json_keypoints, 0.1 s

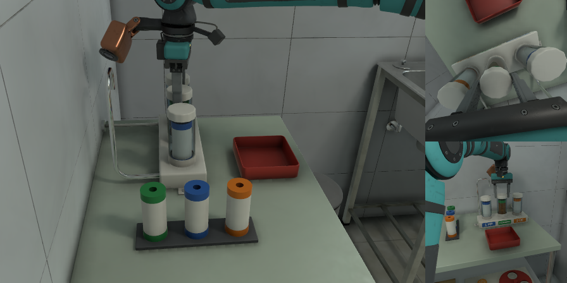R 816 313 164, 0 0 -100, -69 73 0, 59. Camera 157 878 536, 60 -62 -50, -71 -71 3
{"arm": {"points": [815.5, 313.1, 284.0, 843.4, 284.3, 164.1, 788.7, 342.0, 163.9]}}

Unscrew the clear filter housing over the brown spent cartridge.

{"arm": {"points": [813.7, 312.9, 287.8, 846.2, 278.8, 167.9, 782.0, 346.8, 167.6]}}
